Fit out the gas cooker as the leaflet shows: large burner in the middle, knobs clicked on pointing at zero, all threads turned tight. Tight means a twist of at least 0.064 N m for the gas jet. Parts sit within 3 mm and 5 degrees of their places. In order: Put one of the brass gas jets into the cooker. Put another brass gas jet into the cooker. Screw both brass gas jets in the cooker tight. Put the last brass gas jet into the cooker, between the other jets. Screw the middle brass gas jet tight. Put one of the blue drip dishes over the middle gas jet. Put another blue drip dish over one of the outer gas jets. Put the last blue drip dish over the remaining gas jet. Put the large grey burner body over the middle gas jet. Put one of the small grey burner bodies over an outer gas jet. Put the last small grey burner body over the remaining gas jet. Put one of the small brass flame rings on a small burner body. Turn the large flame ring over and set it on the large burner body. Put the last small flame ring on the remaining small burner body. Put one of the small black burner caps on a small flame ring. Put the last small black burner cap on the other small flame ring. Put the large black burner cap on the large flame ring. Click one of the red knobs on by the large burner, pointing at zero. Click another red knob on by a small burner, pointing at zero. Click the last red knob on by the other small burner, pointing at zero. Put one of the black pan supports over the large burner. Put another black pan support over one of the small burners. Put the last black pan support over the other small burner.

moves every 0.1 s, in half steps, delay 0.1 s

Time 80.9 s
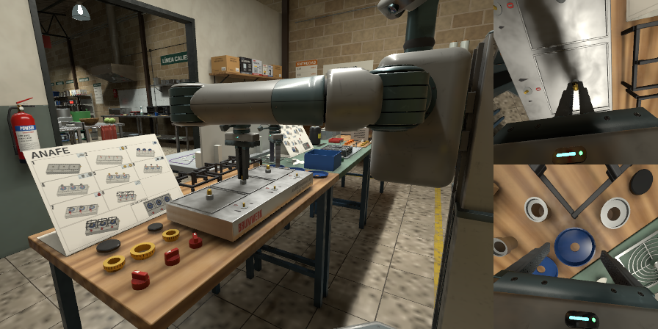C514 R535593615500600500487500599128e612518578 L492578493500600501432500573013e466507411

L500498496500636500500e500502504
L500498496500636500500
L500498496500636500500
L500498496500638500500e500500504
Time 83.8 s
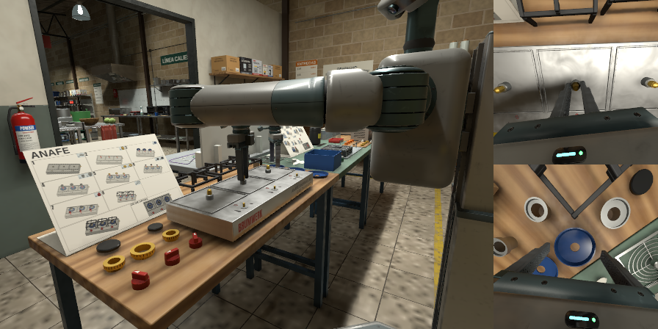C514 R535593615500600500487500599128e612519578 L492578492501600500528500596024e466507411

L500498496500362500500e500500504
L500498498500364500500
L502498498500364500500
L502498498500364500500e500502504
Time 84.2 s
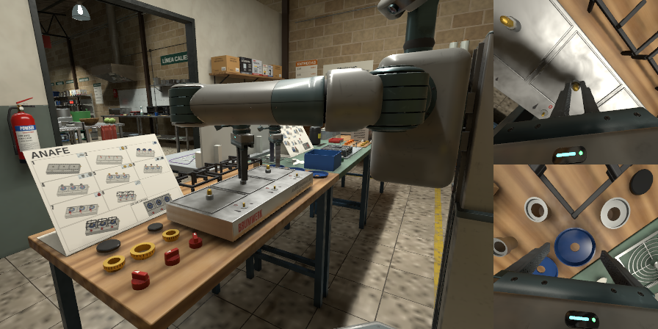C514 R535593615500600500487500599128e612519578 L492578492500600501448499585024e466507411

L502498496500364500500
L500498496500364500500
Re490502499 L500498496500362500500e502498506
L500498498500362500500
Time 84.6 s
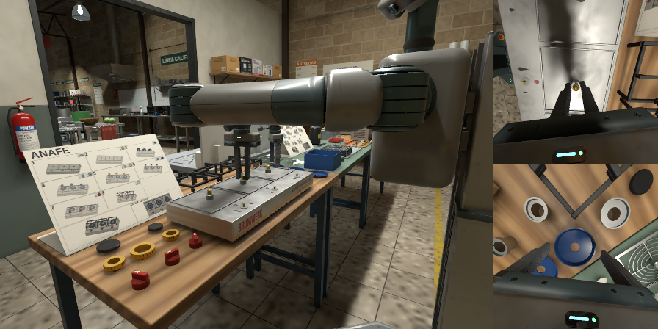C514 R535593615500600500487500599128e612519578 L492578492500600501404499529024e466507411

L500498498500364500500
L502498498500364500500
L502498496500364500500e500502504
Re488506497 L502498496500362500500
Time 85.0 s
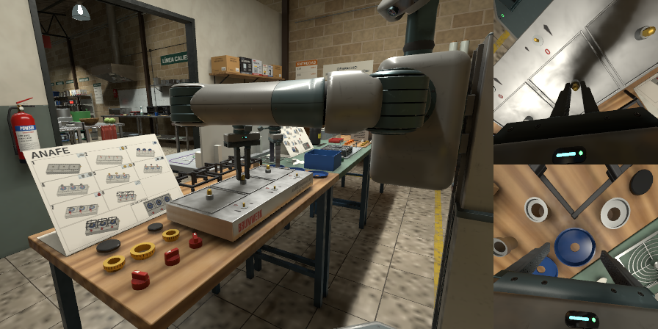C514 R535593615500600500487500599128e612518578 L492578492499600500420499440024e466507412

L500498498500364500500e500500504
L502500498502364500500
Re494502496 L500498498502364500500e500498502
L502498496502370500500
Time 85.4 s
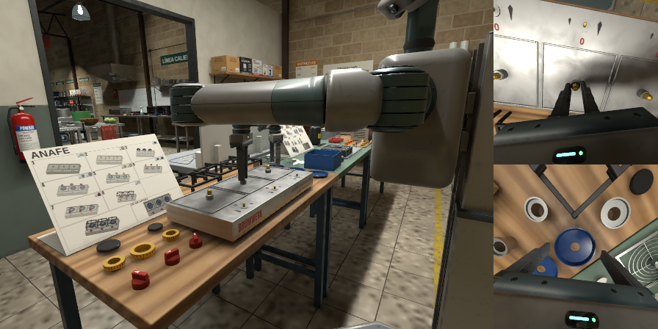C514 R535593615500600500487500599128e612519578 L492578492499600499480499402024e466506412

L500498496500408500500
L502498498500454500476
hold
hold
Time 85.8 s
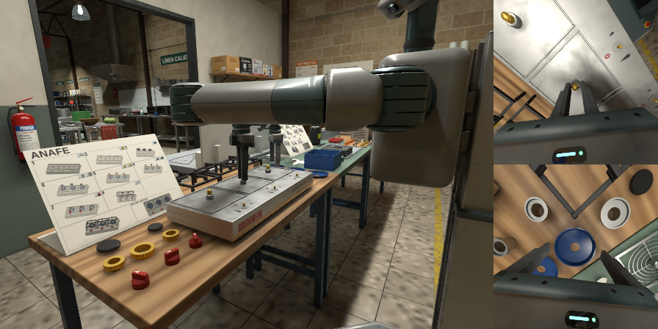C514 R535593615500600500487500599128e612519578 L492578492499600499540500408013e466506412

hold
L502498496500508500500
L502498496500546498500
L502498496500590498500
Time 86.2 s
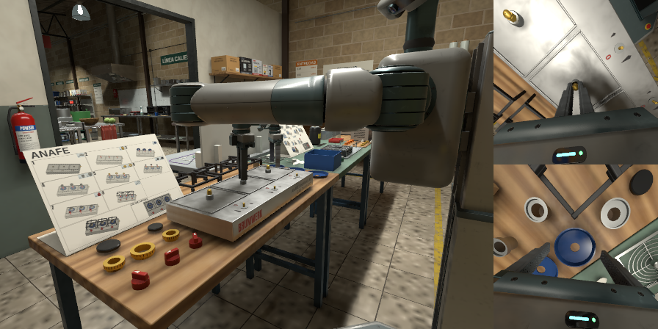C514 R535593615500600500487500599128e612519578 L492578492499600499537500407013e466506412

Re490502499 L502498496500622500500e500500502
L502498496500634500500
L502498496500636500500
L502498496500636500500
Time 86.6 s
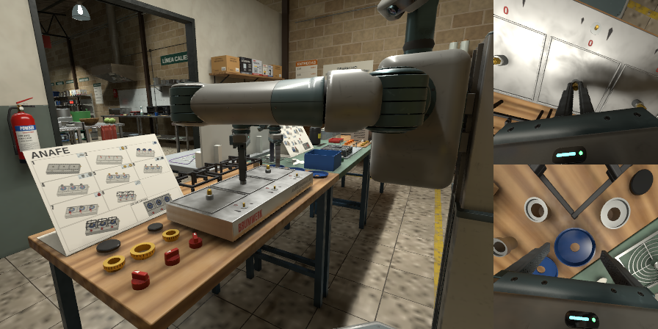C514 R535593615500600500487500599128e612519578 L492578492499600500468500405013e466506412

L502498496500638500500e500502500
Re488506497 L502498496500638500500
L502498496500638500500
L502498496498636500500
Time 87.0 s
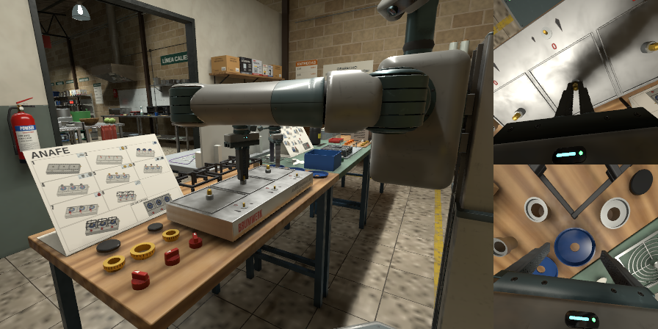C514 R535593615500600500487500599128e612519578 L492578493499600501408500460013e466507411

L502498496498638500500e500504504
L502498496498638500500
L500498496500636500500
L500498494500636500500e500500504
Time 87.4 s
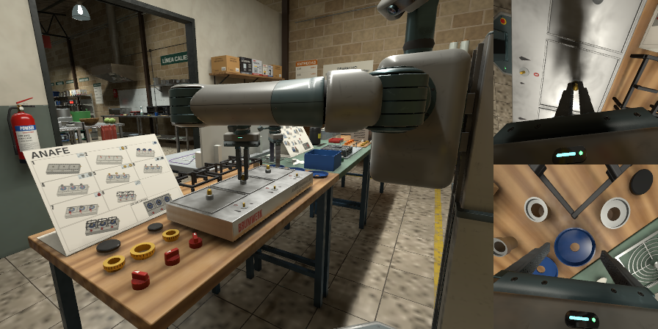C514 R535593615500600500487500599128e612519578 L492578493500600501405500531013e466507411

L500498494500636500500
L500498496500636500500
L500498496500636502500
L500498496500638502500e500500504
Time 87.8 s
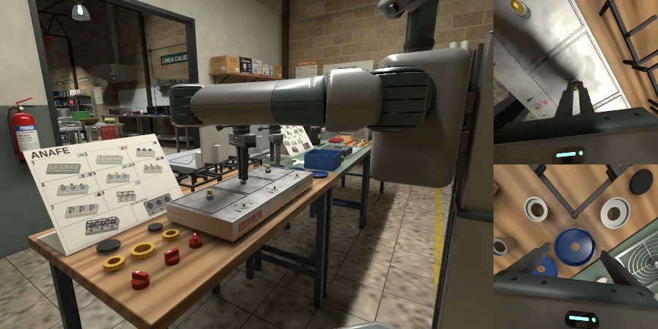C514 R535593615500600500487500599128e612519578 L493578493501600501459500591013e466507411

L500498496500638502500
L500498496500636500500
L500498496500636500500e500502504
L500498496500636500500
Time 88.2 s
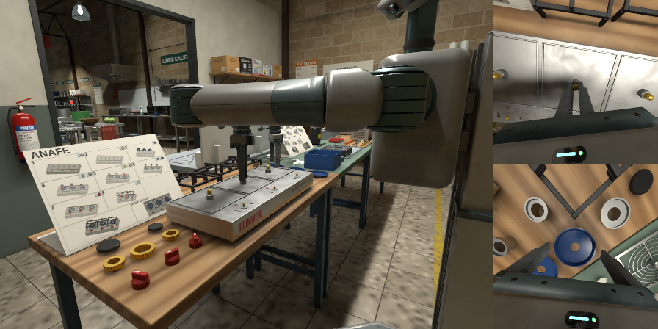C514 R535593615500600500487500599128e612519578 L493578492501600500540500592013e466507411

L500498496500638500500
L500498498500636500500e500502504
L500498498502634500500
L500498498502600500500
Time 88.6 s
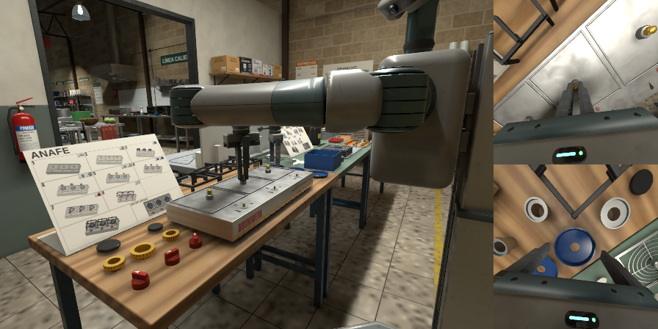C514 R535593615500600500487500599128e612519578 L492578492501600499597500523013e466507412

hold
L500498498500518500500
hold
hold
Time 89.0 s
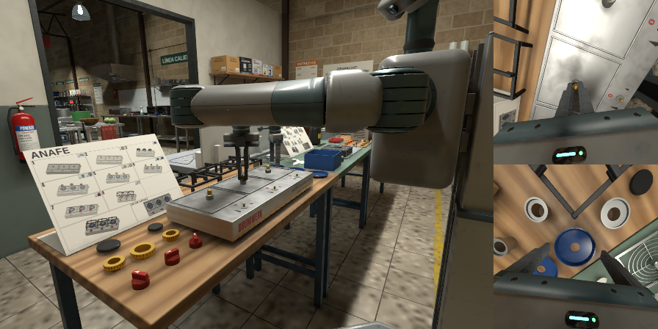C514 R535593615500600500487500599128e612519578 L492578492500600499599500489013e466508412

L500498498502500500511
hold
hold
L502498496500500500500
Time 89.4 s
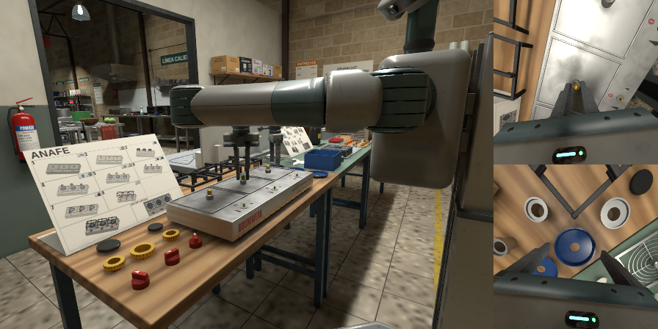C514 R535593615500600500487500599128e612519578 L492578492500600500599500489024e466508411

L502498496500498500500
L502498498500462500500e500498504
L502498498500418500500
L502498498500382500500
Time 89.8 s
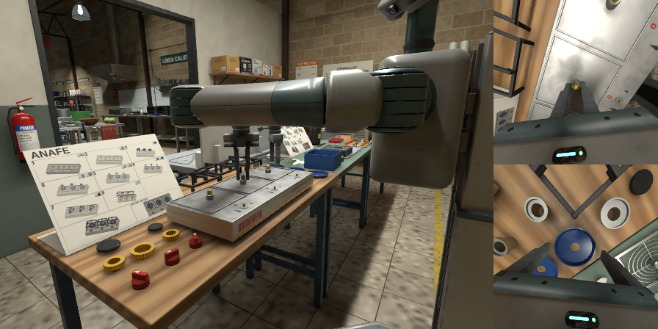C514 R535593615500600500487500599128e612519578 L492578492500600500600500509024e466507411

L502498498500366500500e500502502
L500498498500362500500
L500498498500362500500e500498502
L500498496500362500500
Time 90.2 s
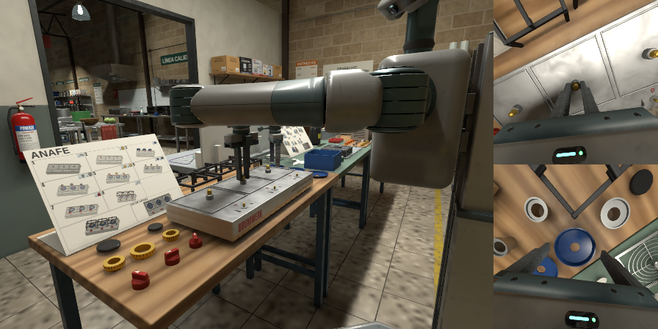C514 R535593615500600500487500599128e612519578 L492578492501600500562499579024e466507411

L502498496500362500500
L502498496500362500500e500500504
L502500498500364500500
L500498498500364500500
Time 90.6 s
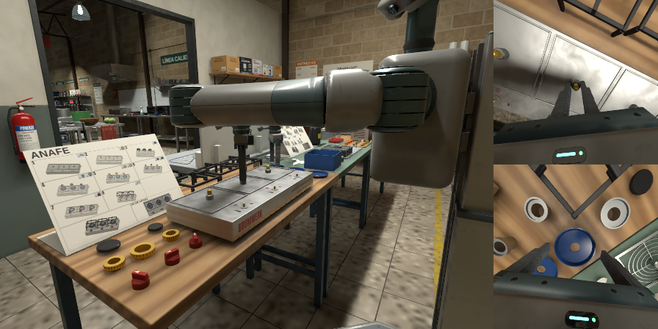C514 R535593615500600500487500599128e612519578 L492578492501600500493500600024e466507411

L500498498500362500500e500502504
L500498498500362500500
L500498498500362500500e500498504
L502498496500362500500
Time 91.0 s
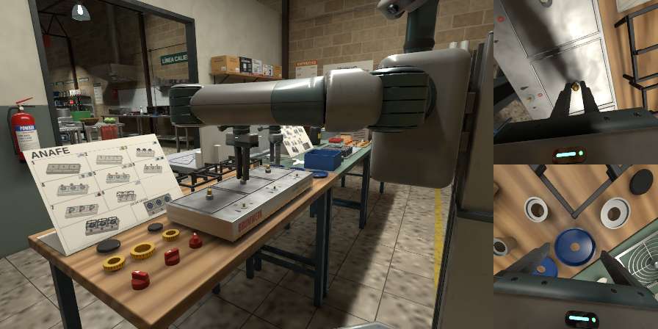C514 R535593615500600500487500599128e612519578 L492578492500600501415500553024e466507411

L502498496500362500500
L502498496500362500500e500502504
L500500498500362500500
Re490502499 L500498498500362500500e502498506
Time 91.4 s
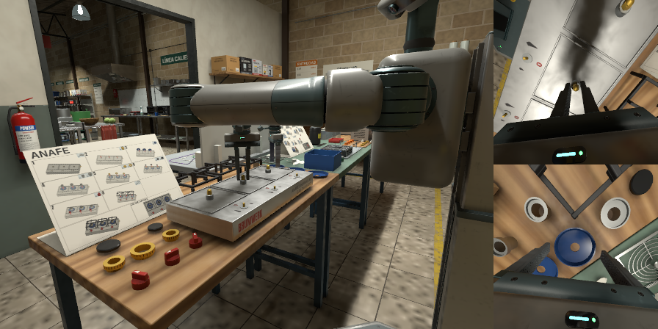C514 R535593615500600500487500599128e612519578 L492578492499600500404499472024e466507411

L500498498500366500500
L502498498500400500500
L502496498500446500476
hold
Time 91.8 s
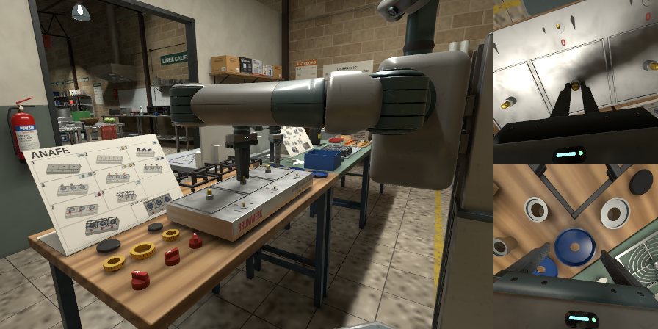C514 R535593615500600500487500599128e612519578 L492578492499600500439499421013e466507412

L500498496
hold
L500498496500502500500
L500498496500536500500
L500498496500580500500e500500500
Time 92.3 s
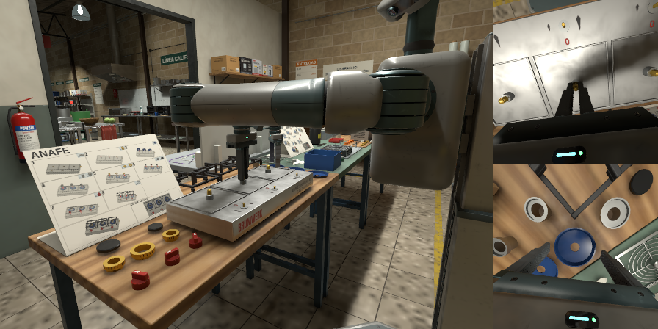C514 R535593615500600500487500599128e612519578 L492578492499600500440499420013e466507412

Re488506497 L500498496500616500500
L500498496500630500500
L500498496500632500500
L500498496500632500500
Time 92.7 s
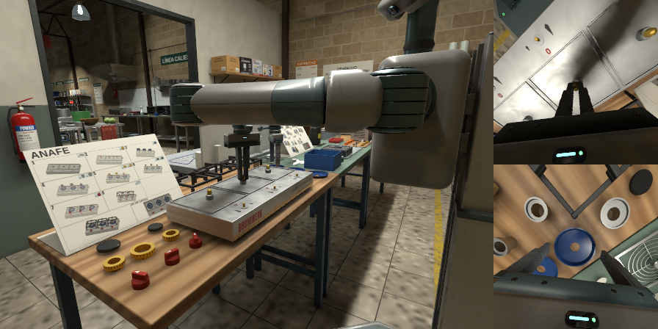C514 R535593615500600500487500599128e612519578 L492578492499600500403500476013e466507411

L500498496500634500500e500502504
L500498496500634500500
L500498496500634500500
L500498496500634500500e500500504
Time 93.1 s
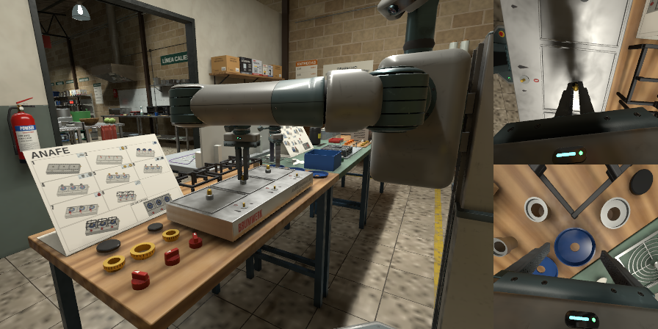C514 R535593615500600500487500599128e612519578 L492578492500600501416500553013e466507411

L502498496500634500500
L502498496500634500500
L502498496500634500500
L502498496500634500500e500500504
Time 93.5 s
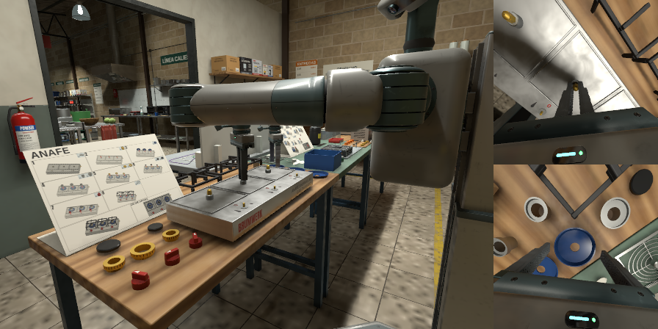C514 R535593615500600500487500599128e612519578 L492578492501600500481500598013e466507411

L502498496500634500500
L502498496500634500500
L502498496500634500500
L502498496500632500500e500502504
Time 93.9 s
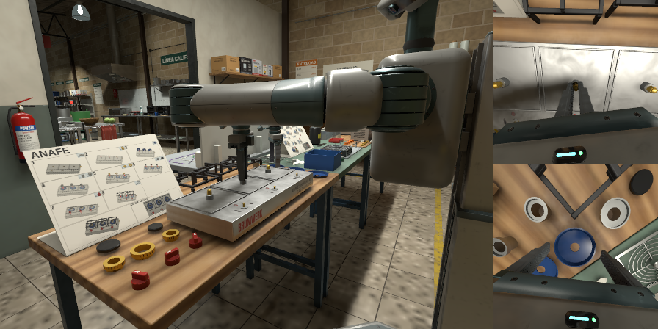C514 R535593615500600500487500599128e612519578 L492578492501600500558500581013e466507411

L502498496500612500500
L502498496500588500500
L502498496500568500500
L502498496500560500500
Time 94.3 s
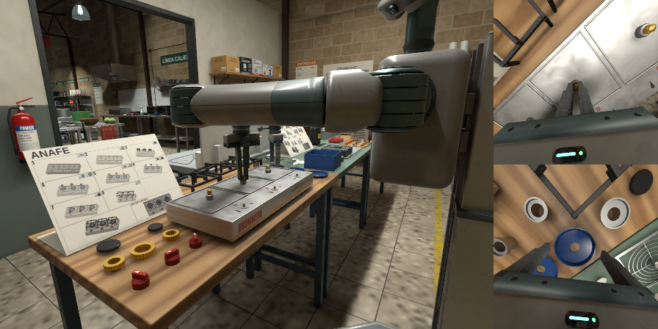C514 R535593615500600500487500599128e612519578 L492578492500600500595500530013e466507412

L500498496500542500500
L500498498500526500500
L500498498
hold
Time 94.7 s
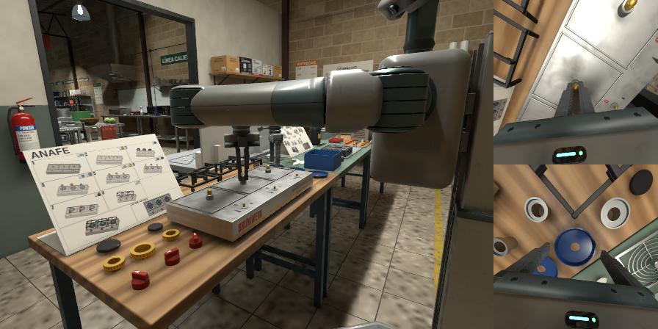C514 R535593615500600500487500599128e612519578 L492578492500600499600500508014e466508412

hold
L500498498502502500519
hold
hold
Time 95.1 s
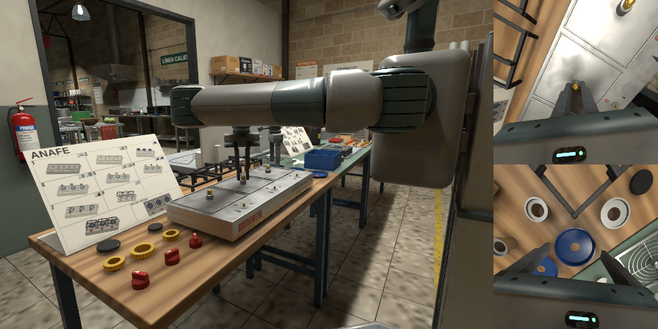C514 R535593615500600500487500599128e612519578 L492578492500600500600500507033e466508411

hold
R502502496 L502488496
R502514496e494504496 L502466494e500476502
R502526496e490520495 L501438484500496500500
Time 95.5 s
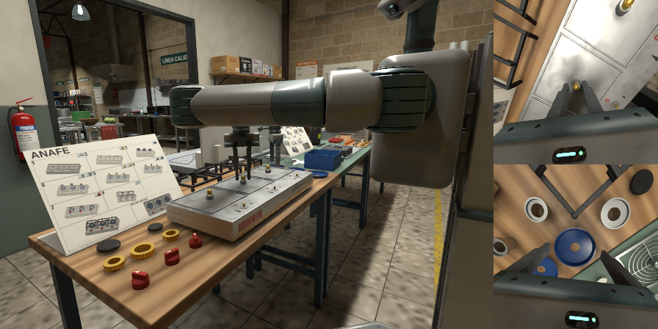C514 R535593615500600500487500599128e612519578 L492577492500600500600500507033e466508411

R502532496 L497414460500490500500
R502528496 L493408430500482500500
R502516496 L488422397500472500500
R502504496502500500460 L484448371498466500500
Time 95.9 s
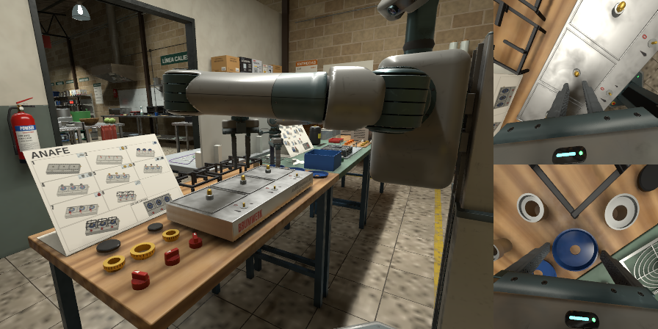C514 R536599615500600499487501599128e612522578 L491562482500600500599500516033e463498401

R502498496502500500460 L482470353498460498500e483482365
R500496496500500500460 L482488345498458498500
R500496498500500500490 L481494341498456498500
R500496498500500500490 L481498341498456498500
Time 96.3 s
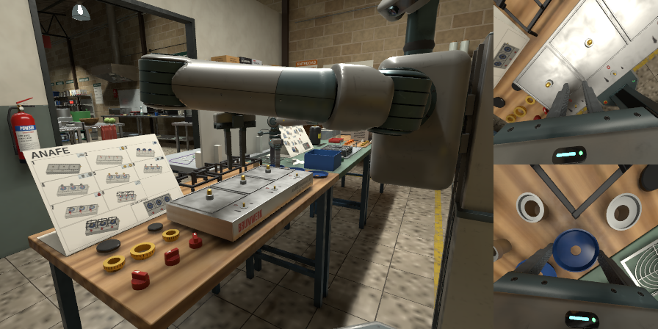C514 R535600615500600500487500599109e612523578 L487558457500600500592500540033e460495376

R502496498500500500490 L481498339498456500500
R502486498 L481500339498456500500e529506335
R502460498 L483500339498456500500
R500428494 L483500341498456498500
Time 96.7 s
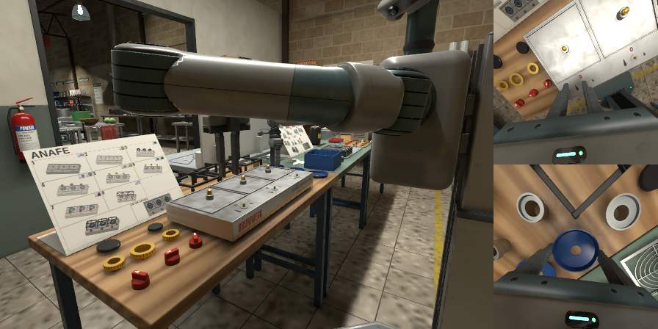C514 R536597615500600500487501599109e612522578 L483558430500600501578500563033e464497346

R497396484 L483500339498456498500
R491384465 L482498343500458498500
R481386433 L482498349498460500500
R470408400 L485502367498464500500
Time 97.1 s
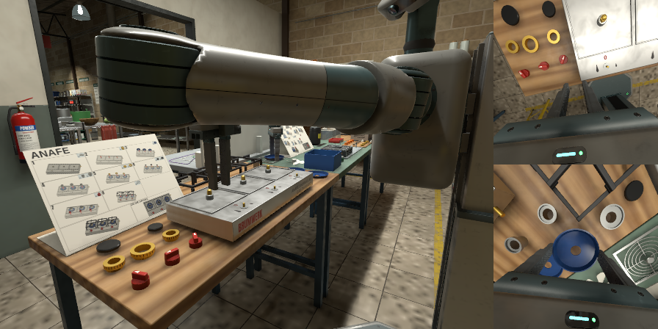C514 R534579610500600500487500599109e613514579 L478558402501600501559499580033e477501317

R460434373 L490510400498472500500
R454458355 L493514434498482500500
R452474345 L497510468
R451484341 L499504488498496500500
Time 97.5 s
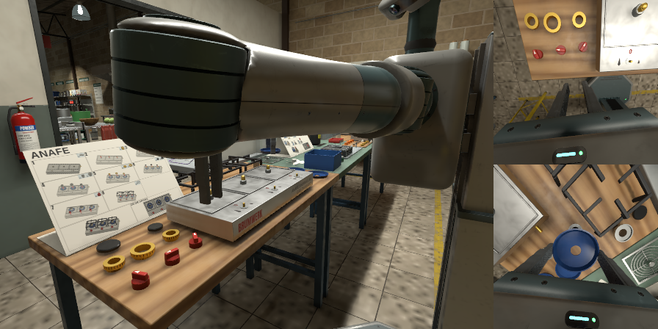C514 R525570586500600501487499599109e610511578 L476560388501600501548499588033e486503304

R451488337
R451488337e428496476
R451486337e419490470
R451484339e415494465
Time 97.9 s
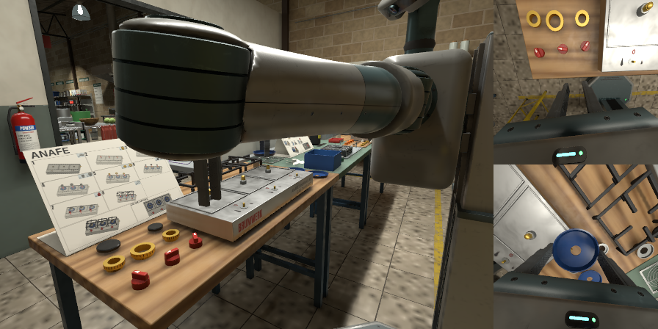C514 R515568559500600500487500599109e598510575 L476560388501600500547500588033e486503304

R451484339e406494457
R451486339e402498450 Le498494502
R451486339
R453484339
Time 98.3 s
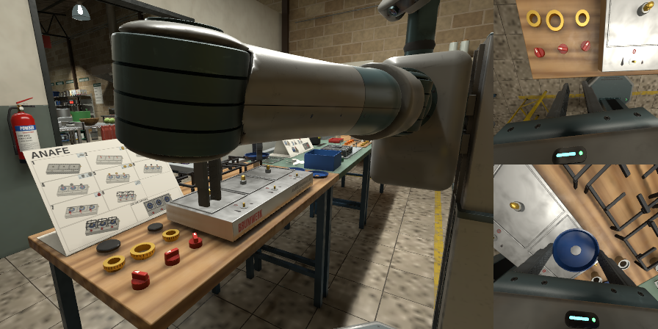C514 R507566534500600500487500599109e586509569 L476560388501600500547500588033e486504305

R453486341
R454488345
R454496349
R462510371
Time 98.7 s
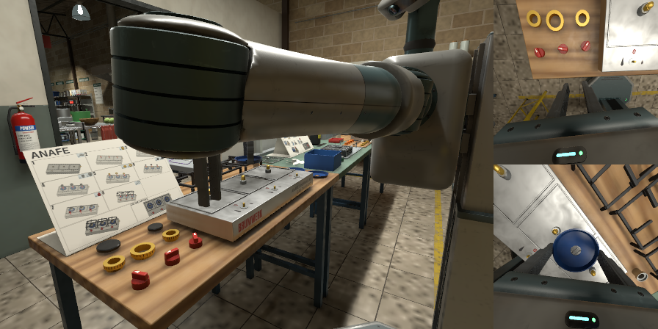C514 R497564507501600500487500599109e568508557 L476560388501600500548500588033e486503304

R477534414
R491544457
R499532486
R502514498
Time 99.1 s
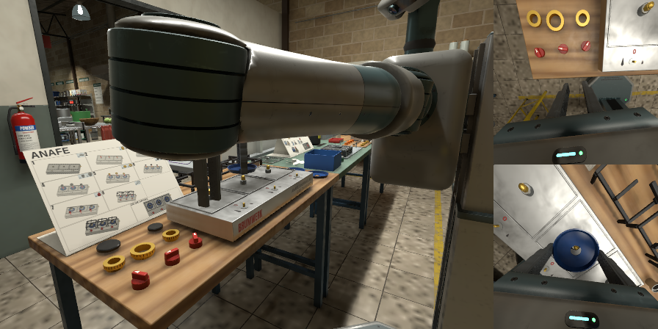C514 R492570492501600500487500599109e557511547 L476560388501600500548500588033e486503305

L504498500
hold
hold
hold
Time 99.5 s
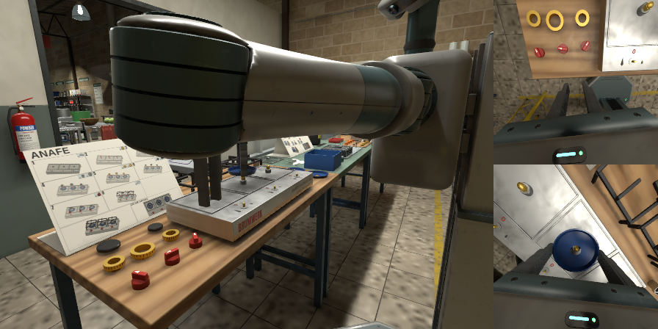C514 R492571492500600500487500599109e556512547 L476560388501600500548500588033e486503304

hold
L504498504
R504496504 L504496504
L504496504
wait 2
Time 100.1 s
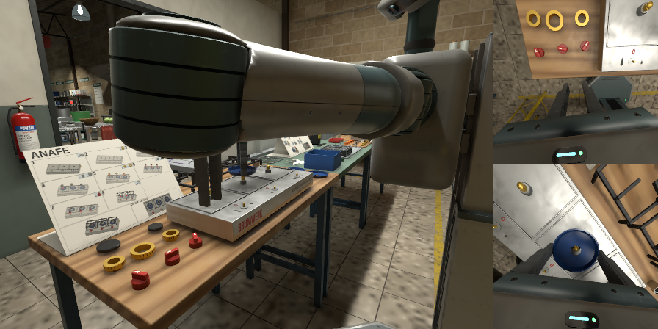C514 R492571492500600500487500599109e557512547 L476560388501600500547500588033e486503305

hold
R504516502
R504534502
R504542502
R502534502
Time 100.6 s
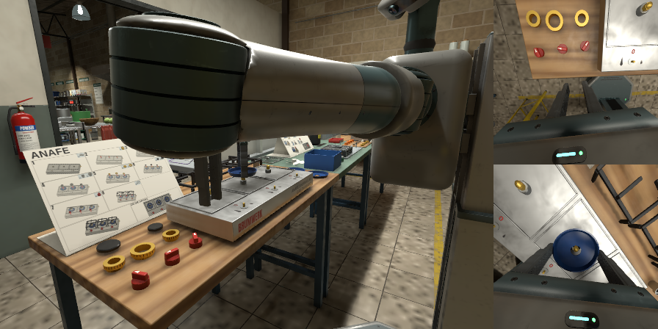C514 R492574492500600500487500599109e557515547 L477560388501600500548500588033e486503305

R502526502
R504522502
R504522500
R502522500
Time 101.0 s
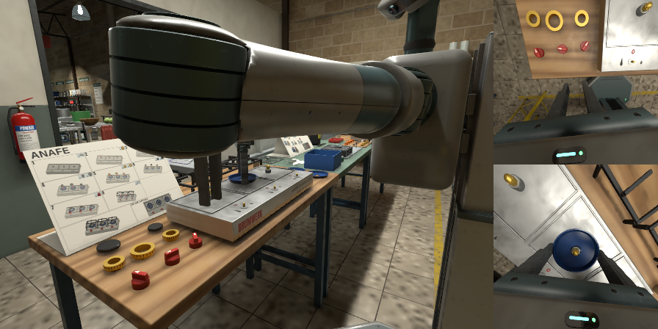C514 R493579493500600500487500599109e557517548 L477560388501600500548500588033e486503305

R502514500
hold
hold
R502500500500500500519
